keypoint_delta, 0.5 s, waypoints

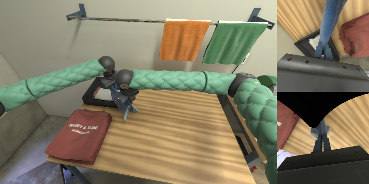R -49 529 502, 4 97 24, 77 -18 61, 6. L -155 528 629, 4 97 24, -77 18 -62, 8. Base. Head 0 41. Camera 1531, 0 66 75, 100 0 0

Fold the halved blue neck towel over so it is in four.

R448503581507498510501490526 L418503550512496519496492521 B500500500 E501500
